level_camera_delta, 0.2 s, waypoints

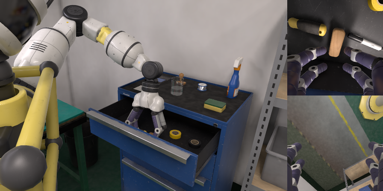R 296 240 -209, 0 100 0, -30 0 95, 202, tips 29 -117 235, 29 116 235, -29 116 235, -29 -116 235. L 11 633 920, -10 97 -22, 90 0 -44, 53, tips 30 39 234, 29 -39 234, -29 -38 234, -29 38 234. Camera 688, 1 40 92, 100 -1 0

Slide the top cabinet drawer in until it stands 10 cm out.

L500412497500500500501t500500500i500500500m500500500r500500500
